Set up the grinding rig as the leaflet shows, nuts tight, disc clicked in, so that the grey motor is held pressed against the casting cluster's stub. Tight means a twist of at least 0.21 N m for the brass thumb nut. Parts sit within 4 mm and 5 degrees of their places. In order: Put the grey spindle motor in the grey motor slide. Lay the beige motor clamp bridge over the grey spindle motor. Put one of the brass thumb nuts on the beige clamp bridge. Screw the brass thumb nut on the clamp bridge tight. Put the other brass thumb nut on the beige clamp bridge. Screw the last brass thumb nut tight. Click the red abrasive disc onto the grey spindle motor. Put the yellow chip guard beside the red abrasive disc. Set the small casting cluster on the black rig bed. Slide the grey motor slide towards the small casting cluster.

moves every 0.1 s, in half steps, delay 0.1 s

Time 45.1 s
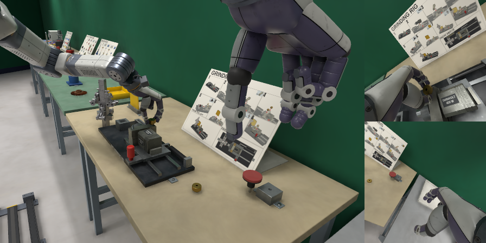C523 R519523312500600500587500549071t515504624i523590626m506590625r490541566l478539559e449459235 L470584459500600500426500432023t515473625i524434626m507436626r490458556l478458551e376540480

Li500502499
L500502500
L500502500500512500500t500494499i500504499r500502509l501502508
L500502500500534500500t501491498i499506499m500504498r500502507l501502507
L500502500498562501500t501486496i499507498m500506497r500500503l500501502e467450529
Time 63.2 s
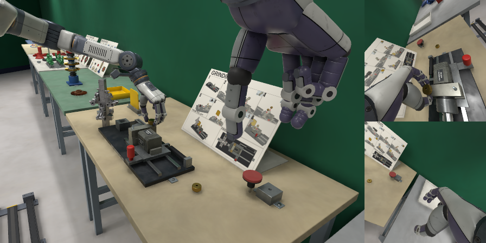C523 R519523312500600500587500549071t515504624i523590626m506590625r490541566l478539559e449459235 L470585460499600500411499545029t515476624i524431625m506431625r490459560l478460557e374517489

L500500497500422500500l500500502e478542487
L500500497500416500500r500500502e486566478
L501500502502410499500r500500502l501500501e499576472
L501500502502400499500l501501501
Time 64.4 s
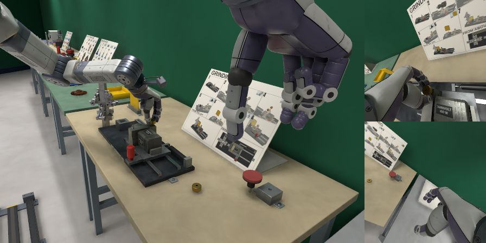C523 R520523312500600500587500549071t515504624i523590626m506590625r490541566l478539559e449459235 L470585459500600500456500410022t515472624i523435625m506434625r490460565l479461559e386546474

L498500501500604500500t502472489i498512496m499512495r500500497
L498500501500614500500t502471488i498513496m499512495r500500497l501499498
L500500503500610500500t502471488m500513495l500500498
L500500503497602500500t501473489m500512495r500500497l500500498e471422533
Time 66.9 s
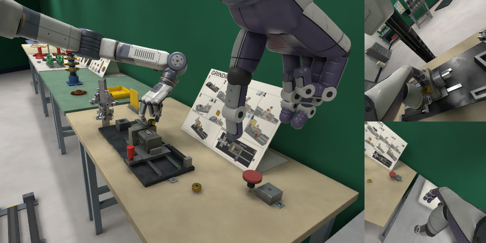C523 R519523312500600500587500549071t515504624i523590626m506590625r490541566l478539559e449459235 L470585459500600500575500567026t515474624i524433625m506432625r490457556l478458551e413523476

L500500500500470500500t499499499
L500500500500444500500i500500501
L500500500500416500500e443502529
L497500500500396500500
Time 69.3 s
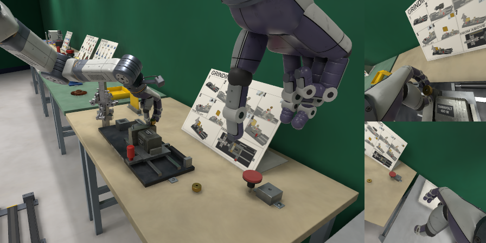C523 R520524312500600500587500549071t515504624i523590626m506590625r490541566l478539559e449459235 L470585459501600499461500408026t515476624i524434625m506435625r490459565l479461560e386545474

L497502500500572503500t503470490i498512496m500513494r500500497l501500497
L498500501498598501500t502472490i498512496m500514494l501500497
L498500501500612500500t502471489i498513496m499515494r500500497l501500497e427420550
L498500501499614498500r500500497
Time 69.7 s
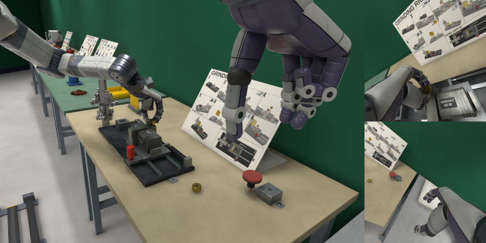C523 R519523312500600500587500549071t515504624i523590626m506590625r490541566l478539559e449459235 L470585459499600500428500431020t517471623i523436624m506436624r490459563l479461557e378538480

L500500500499602498500l500500498e462424533
L500500500497588500500t500474490m500514494r500500497l500500498e487428527
L500500500497580500500t499476491i499511496m501512495l500500498
L501500502499576498500t498479493i499510497m501511496r500499497l500499498e509458513
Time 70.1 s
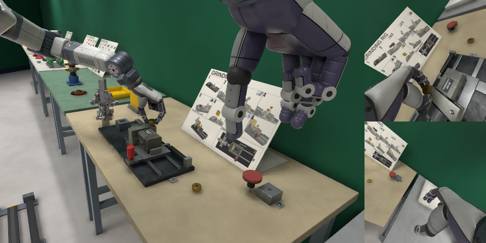C523 R519523312500600500587500549071t515504624i523590626m506590625r490541566l478539559e449459235 L470585459499600500400499497019t517470623i523436625m505436624r490460560l479461554e370523488

L501500502499574498500t498481494i499508498m500510496
L500500503500574500500t498483495i499507498m500509497l500499499
L501500502500578500500t498485495i499506498m500508497r499499499l500499499
L501500502500584500500t498486496
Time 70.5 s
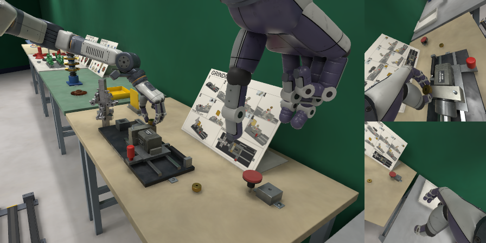C523 R519523312500600500587500549071t515504624i523590626m506590625r490541566l478539559e449459235 L470585459500600500412499548020t517471624i524436625m506436625r490459557l479460552e373517489

L501500502499590498500l500499499
L501500502498602501500t498482494i499508498m500510496r500499499
L501500502498610501500t498479493i499509497m500511495e597518477
L502500499500614500500t499476492i498511497m499513495
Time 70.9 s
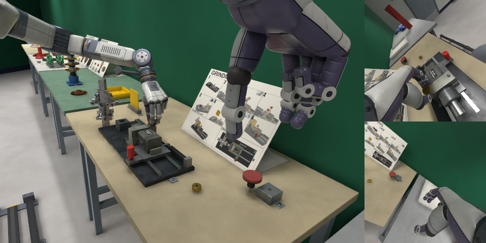C523 R519523312500600500587500549071t515504624i523590626m506590625r490541566l478539559e449459235 L470585459500600500459500591020t516471624i524436625m506436625r490458556l478459551e384522487

L502500499500614500500t499477492
L502500499501614502500e600496463
L502500499503606503500t499486496i499506498m500508497
L502500499503586503500t500497500i500501500m501501500
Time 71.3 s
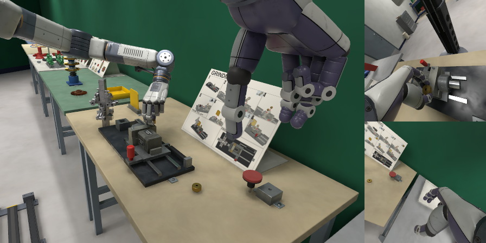C523 R519523313500600499587500549071t515504624i523590626m506590625r490541566l478539559e449459235 L470585459501600499538500593020t516471624i523436625m505436625r490457556l478459551e404523481

L502500499501550502500t500502500i501498500m501498500
L500500500501500502500t499503500i500497500m500496500
L500500500501454502500
L498500501501418502500i500499500m500498500e444502527
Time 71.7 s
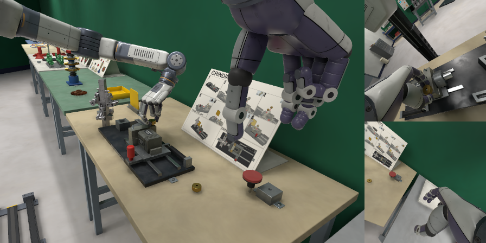C523 R520524312500600500587500549071t515504624i523590626m506590625r490541566l478539559e449459235 L471585459500600500568500573025t516474624i524434625m506434625r490457556l478459551e412523477

L498500501500396500500m500498500r500501502l500501501
L498500501500386500500r500502502l500501502
L497500500500386500500i500499500r500502506l501502505e398490536
L498500501500386500500t499501500i500498500
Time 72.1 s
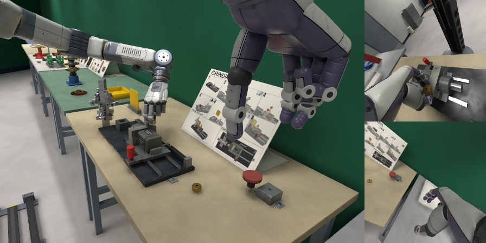C523 R519523313500600500587500549071t515504624i523590626m506590625r490541566l478539559e449459235 L471585459500600500507500600028t516475624i524433625m506431625r490459557l478459552e397523483

L498498501499388498500
L500498500499400498500r500500502l500500502
L499500498500410497500r500500502
L499502498502416499500r500500502l500500502
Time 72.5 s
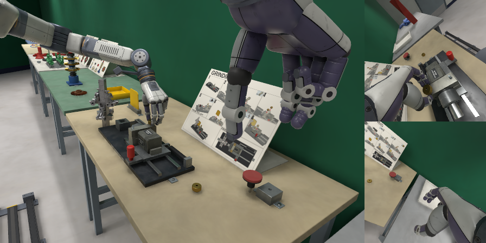C523 R519523312500600500587500549071t515504624i523590626m506590625r490541566l478539559e449459235 L470585460499600500435499576029t515475624i524431625m506431625r490460562l479461556e379519489

L499500498500422500500r500500502
L500500497499428498500r500500502l500500502e476502500
L500500497499424498500e479528492
L500500500500420500500r500500501e483554483
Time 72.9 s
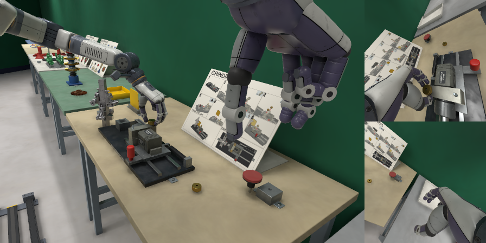C523 R519523312500600500587500549071t515504624i523590626m506590625r490541566l478539559e449459235 L470585459499600500404499529030t515476624i524431625m506431625r490460565l478461559e371517489

L501498502502414499500e496568477
L501500502502404499500l501500500
L503500500503394500500
L503500500501388502500
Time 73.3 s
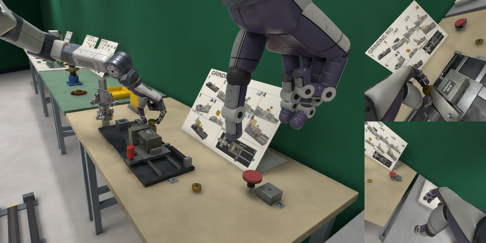C523 R519523312500600500587500549071t515504624i523590626m506590625r490541566l478539559e449459235 L470585459500600499405500469030t515476624i524431625m506431625r490460566l478461559e370529485

L500500500501388502500t500496500i500503500m500504500e578572450
L499500498501404502500m500505500
L499500498501428502500t500496500i500503500e563536463
L500502500501458502500t501500500i500499500m501500500
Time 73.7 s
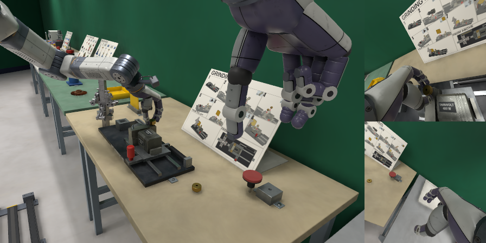C523 R520523312500600500587500549071t515504624i523590626m506590625r490541566l478539559e449459235 L470585459501600499452500412025t514474624i524433625m506434625r490460566l479461559e383543477

L500502500t501489497i499504499m500505498r500500499l500500499
Lt503477493i499509498m500510496r500500497l500500497
Lt502477493i499510498m499510496
Lt502477493i499510498m499511496r500500497l501500497
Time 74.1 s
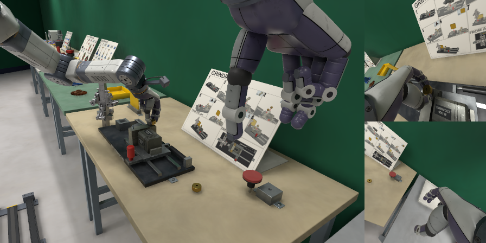C523 R519523312500600500587500549071t515504624i523590626m506590625r490541566l478539559e449459235 L470585459501600500469500405021t515471624i523435625m506436625r490460565l479461558e388545474

L501500502500510503500t503474490i498512496m499513494r500500497l501499498
L501500502500532503500t503477492i499510497m500511496l501499498
L501500502500560500500t502482494i499507498m500509497r500500497l500500498
L500500503499588498500t502481494l500500498
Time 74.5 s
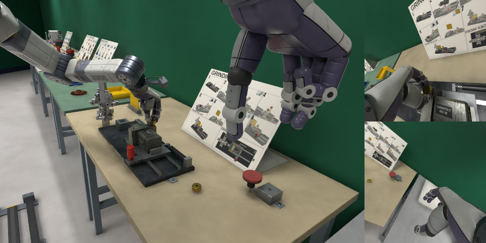C523 R519523312500600500587500549071t515504624i523590626m506590625r490541566l478539559e449459235 L470585459499600500460500409020t515471624i523436625m506436625r490460561l479460555e387544475

L500500500499608498500m500508497r500499497l500500498
L500502500500614500500t501482494i499506498m500507497l500499498
L500502500499608498500t500484495i499505498m500506497r500499498e452422536
L500500500497598500500t500485496m500506498r500499498l500499499e475420532
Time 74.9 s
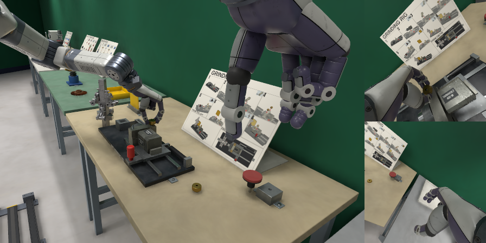C523 R519523312500600500587500549071t515504624i523590626m506590625r490541566l478539559e449459235 L470585459499600501410500456020t516471624i523436625m506437625r490459558l479460552e373532484

L499500498497590500500t500483495i499507498m500507497l500499499e498424525
L500500500499580498500t501479493i499510497m500510496r499499499e507442517
L500500500499574498500t501478493r499498499
L500500500499570498500t501477492i499510497m500511496
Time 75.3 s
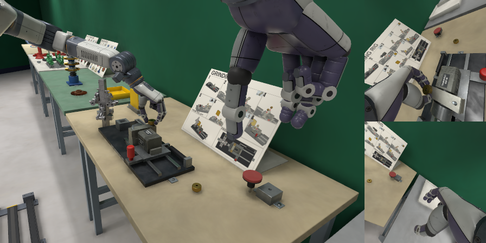C523 R519523313500600500587500549071t515504624i523590626m506590625r490541566l478539559e449459235 L470585459499600501402499520020t515471624i523435625m506436625r490458556l478458551e371517489

L500500500500574500500
L500500500500582500500
L500500500497588500500t501479493
L502500499497598500500t501480494m500511496
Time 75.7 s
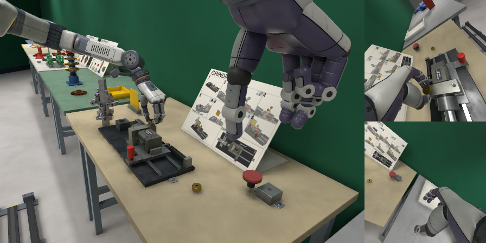C523 R519523312500600500587500549071t515504624i523590626m506590625r490541566l478539559e449459235 L470585459500600501426499567020t515470624i523435625m506436625r490457556l478458551e376518489

L502500499500606500500e586518480
L500500500500612500500t500481494i499508498m500509496
L500500500500614500500t500482495m500509497
L500500500501614502500t500484495i499507498m499508497
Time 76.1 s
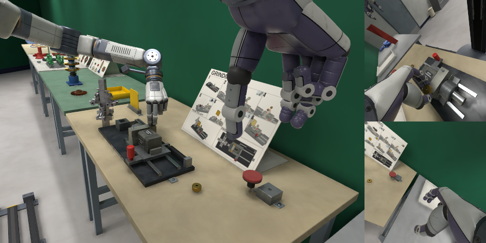C523 R519523313500600499587500549071t515504624i523590626m506590625r490541566l478539559e449459235 L470585459500600500490500600020t515471624i524436625m506436625r490457556l478458551e393522485

L499500498503610500500t500487497i499506499m499507498
L500500500501594502500t500495499i500502500m500503499e570490468
L500500500501570502500t500501500i500499500m501499500
L500500500501520502500t500502500i500497500m501497500
